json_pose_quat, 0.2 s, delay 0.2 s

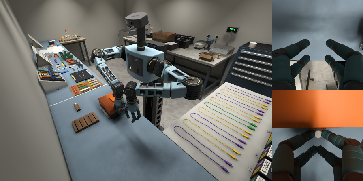R 339 96 78, 0 0 -100, -100 0 0, 10, tips 19 -12 130, 19 14 130, -19 4 131, -19 -7 131. L 355 279 168, 0 0 -100, 0 -100 0, 30, tips 19 23 132, 19 -23 131, -19 -23 131, -19 23 132. Base. Camera 667 739 768, -49 -65 -57, -79 62 -3
{"right": {"position": [0.339, 0.096, 0.078], "rotation": [0.002, 0.709, -0.705, 0.000], "gripper": 0.010, "thumb": [0.019, -0.012, 0.130], "index": [0.019, 0.014, 0.130], "middle": [-0.019, 0.004, 0.131], "ring": [-0.019, -0.007, 0.131]}, "left": {"position": [0.355, 0.279, 0.168], "rotation": [0.001, 1.000, 0.002, 0.000], "gripper": 0.030, "thumb": [0.019, 0.023, 0.132], "index": [0.019, -0.023, 0.131], "middle": [-0.019, -0.023, 0.131], "ring": [-0.019, 0.023, 0.132]}, "base": [0.000, 0.000, 0.000]}

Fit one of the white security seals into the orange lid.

{"right": {"position": [0.339, 0.096, 0.075], "gripper": 0.000, "thumb": [0.019, -0.002, 0.127], "index": [0.019, 0.001, 0.125], "middle": [-0.019, -0.011, 0.123], "ring": [-0.019, 0.008, 0.123]}, "left": {"index": [0.019, -0.024, 0.131], "middle": [-0.019, -0.024, 0.131]}}
